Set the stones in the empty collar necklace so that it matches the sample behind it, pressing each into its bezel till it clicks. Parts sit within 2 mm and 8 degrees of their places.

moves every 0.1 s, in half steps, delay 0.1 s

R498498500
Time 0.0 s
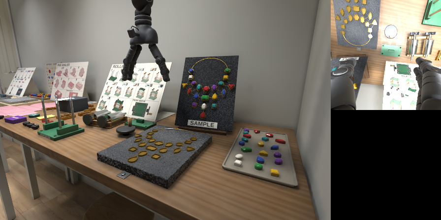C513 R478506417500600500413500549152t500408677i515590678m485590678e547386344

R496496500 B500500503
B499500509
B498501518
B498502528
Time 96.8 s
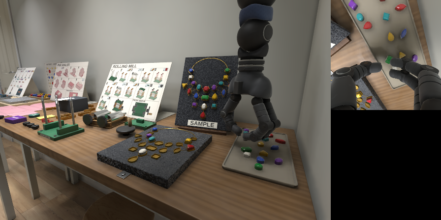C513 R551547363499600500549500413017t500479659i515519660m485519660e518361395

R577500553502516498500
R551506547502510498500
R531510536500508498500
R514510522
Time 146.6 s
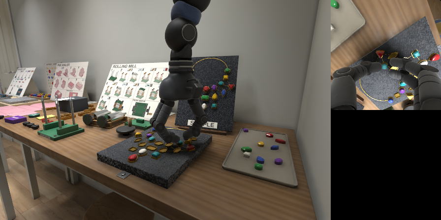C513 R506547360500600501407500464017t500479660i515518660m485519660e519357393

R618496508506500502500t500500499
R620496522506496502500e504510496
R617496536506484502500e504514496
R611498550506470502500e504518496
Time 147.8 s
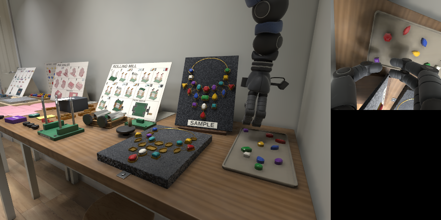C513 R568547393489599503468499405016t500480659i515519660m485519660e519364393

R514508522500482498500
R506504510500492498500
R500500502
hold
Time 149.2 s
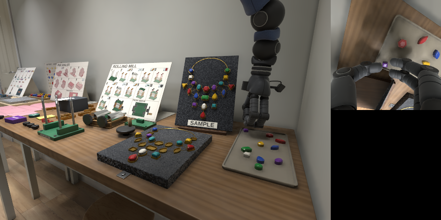C513 R572551399490599501484500401016t500480659i515519660m485519660e519369393

R496518498
R496514498
R498506498
R500502500
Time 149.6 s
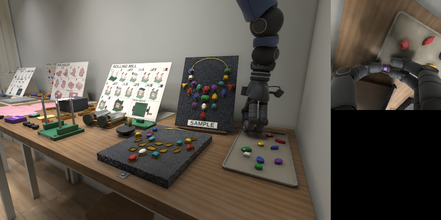C513 R572555400490599501484500401016t500480659i515519660m485519660e519373393

hold
Rt500505500i500495500m500495500
hold
Ri500495500m500495500
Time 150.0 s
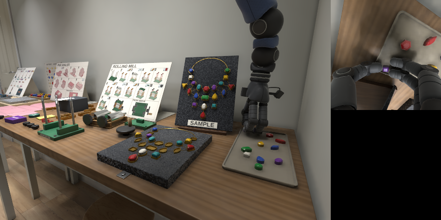C513 R572556400490599502484500401015t500481658i515518660m485518660e519374393

Rt500504500i500494500m500495500
Rt500499500i500495500m500499500
Ri500494500
Rt500501499i500499499m500498499
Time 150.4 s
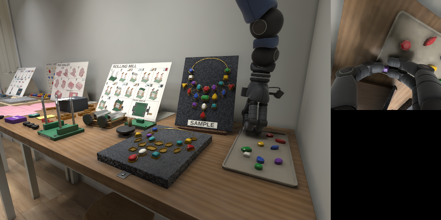C513 R572556400490599502484500401007t500484659i515512661m485515661e519374393

Rt500504498i500499498m500496498
hold
Rt500504498i500499499m500495498
Rt500505498
Ri500499500
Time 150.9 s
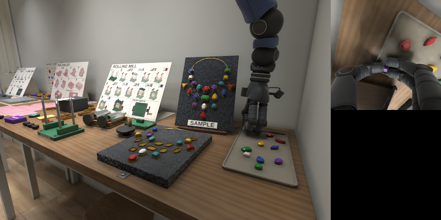C513 R572556400490599502484500401004t500485659i515508659m485514661e519374393

Rt500505497i500498499m500494497
R498492498
R498482498t500506496i500498499m500492496
R494470492500508500500
R484466478502522500500
R469466458502542500500
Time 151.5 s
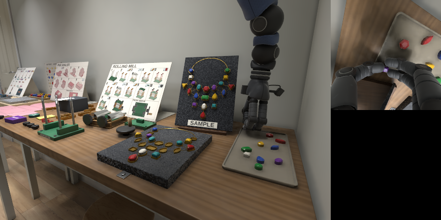C513 R572553399490599502482500402003t500485659i515506658m485515661e519371393

R457466441500560500500
R447474433500572500500
R439486431500578500500
R431496433500582502500
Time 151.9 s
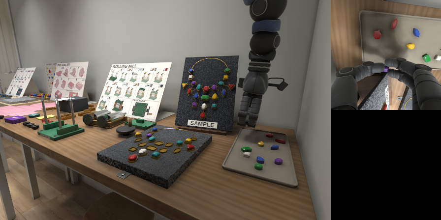C513 R564547389492599506445501417003t500485658i515506658m485515661e519362393

R429500439500582502500
R427498441500580500500
R421498447500580500500
R417498451500580502500e506498490
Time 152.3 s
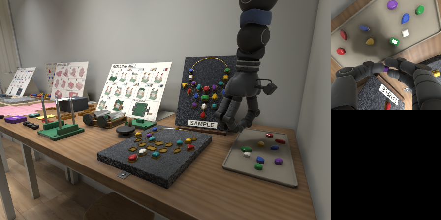C513 R549546375497599510407501463003t500485658i515506658m485515661e519359393

R415498455500580502500
R413498461500582502500
R413500463498582500500
R408498471500582500500
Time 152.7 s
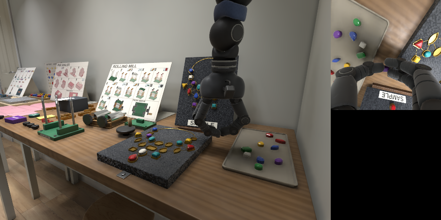C513 R534546366502599511401500515003t500485658i515506658m485515661e520357391

R406498475500582500500
R408498479500580500500
R406500483500580500500
R406498485498582500500t500507497i500499500m500491495
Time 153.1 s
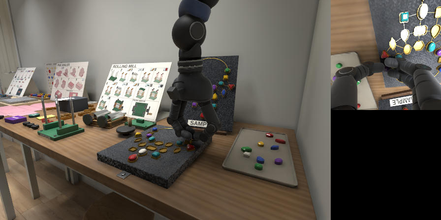C513 R513546360508599508433500574003t500485658i515506658m485515661e520358391

R406498491498582502500
R406498495500582500500
R406500497500580500500
R414500499500574500500
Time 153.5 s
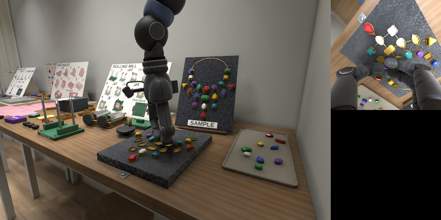C513 R496547357510599502480500598002t500485659i515505658m485515661e520361391

R424500499500566500500
R436500501500556500500
R454500501498542500500
R468500500498526500500
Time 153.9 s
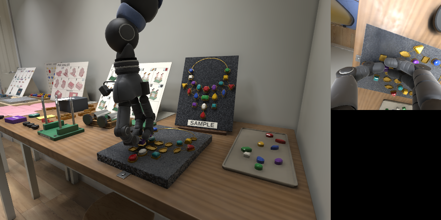C513 R477547357510599497536499593002t500485659i515505658m485515661e520366393

R482500498500514500500
R492500498500506500500
R496498500500502500500
hold
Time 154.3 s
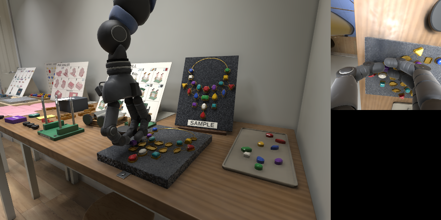C513 R473547357509599495548500588002t500485659i515505658m485515661e519368393

hold
R500498498
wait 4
R498504498500502500500
R498508496500504500500
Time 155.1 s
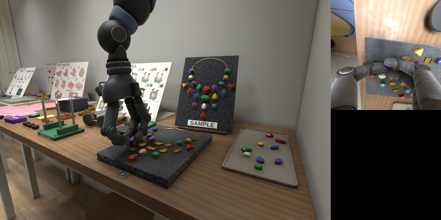C513 R473547357509599495548500588002t500485659i515505658m485515661e519368393

R500510496
R500508498
R498508498
R498508498t500504498m500492496
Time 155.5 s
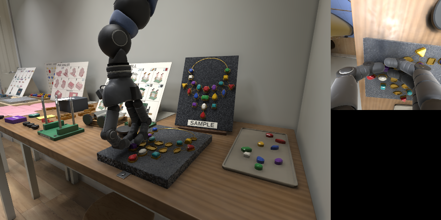C513 R473550357509599495550500587002t500485659i515505658m485515661e519370394

Rt500502499m500497499
Rt500499500i500501500m500501500
Rt500498500i500502500m500503500
Rt500496500i500504500m500504500
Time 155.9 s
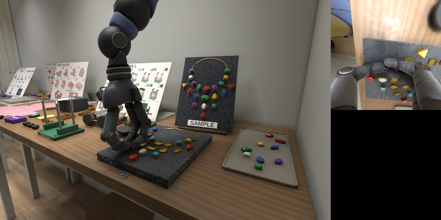C513 R472551357509599495550500587003t500485659i515505658m485515661e519372394

Rt500495500i500505500m500505500
Ri500510502m500503500
Ri500509502m500501499
Ri500507502m500499499
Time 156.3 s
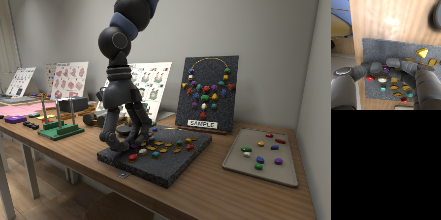C513 R473551357509599495550500587014t500480659i515512658m485520661e519372394

Ri500504501
hold
hold
hold
R500486498510500502500
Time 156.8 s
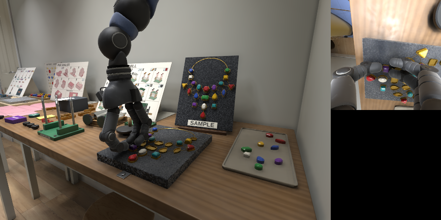C513 R473551357509599495550500587016t500480659i515518660m485519660e519372394

R506474500518500504500
R522478508520500504500
R530490516518498504500
R524500512514498504500
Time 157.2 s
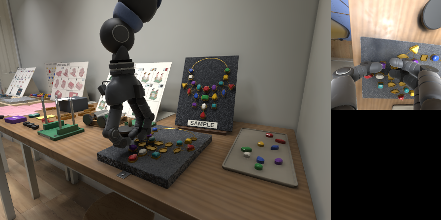C513 R475548359507600505550492586016t500480659i515518660m485519660e519369393

R510508504506500502500
R502514500
R498516500
R498516500
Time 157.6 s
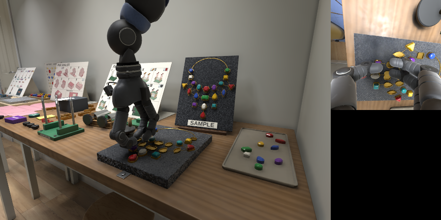C513 R477549360505600509550490586015t500481657i515518660m485519660e519369393

R500514502
Rt500497505
R502512504t500496506
Rt500495506
Rt500495507
